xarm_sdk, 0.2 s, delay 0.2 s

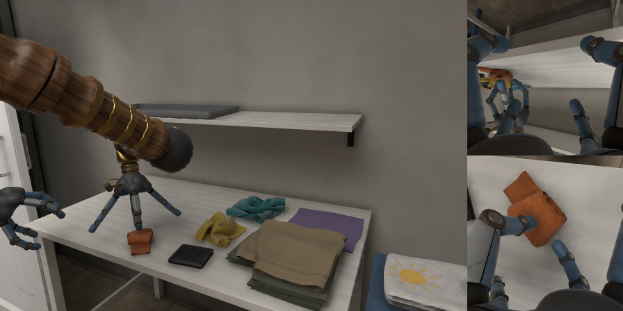R 608 6 55, -18 -23 -96, 60 74 -29, 41, tips 0 -31 178, 143 0 161, 0 30 178, -141 0 162. L 446 261 77, 61 -35 -71, -15 83 -54, 140, tips 0 80 179, 80 0 179, 0 -80 179, -80 0 179. Base. Camera -96 -759 545, 85 46 -25, 47 -88 -3
right.set_servo_cartesian([608.4, 6.5, 55.1, -163.0, 0.0, 140.9])
right.set_gripper_position(179)
right.move_thumb(0.0, -31.1, 177.9)
right.move_index(142.8, -0.1, 160.5)
right.move_middle(0.4, 29.7, 177.5)
right.move_ring(-140.7, 0.0, 162.3)
left.set_servo_cartesian([446.3, 261.4, 77.1, -142.6, 26.9, -150.5])
left.set_gripper_position(608)
left.move_thumb(0.0, 79.7, 179.0)
left.move_index(79.8, -0.2, 178.9)
left.move_middle(-0.4, -79.8, 179.3)
left.move_ring(-79.8, 0.0, 179.1)
base.move(0.0, 0.0, 0.0)

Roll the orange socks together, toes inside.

right.set_servo_cartesian([608.0, 6.7, 37.0, -162.3, -0.1, 141.4])
right.set_gripper_position(202)
right.move_thumb(0.0, -33.1, 178.8)
right.move_index(146.3, -0.1, 157.8)
right.move_middle(0.4, 33.0, 179.2)
right.move_ring(-147.0, 0.0, 157.2)
left.set_servo_cartesian([446.5, 261.3, 77.0, -142.6, 26.9, -150.5])
left.set_gripper_position(611)
left.move_thumb(0.0, 79.2, 178.9)
left.move_index(79.4, -0.3, 178.8)
left.move_middle(-0.4, -79.4, 179.2)
left.move_ring(-79.4, 0.0, 179.0)
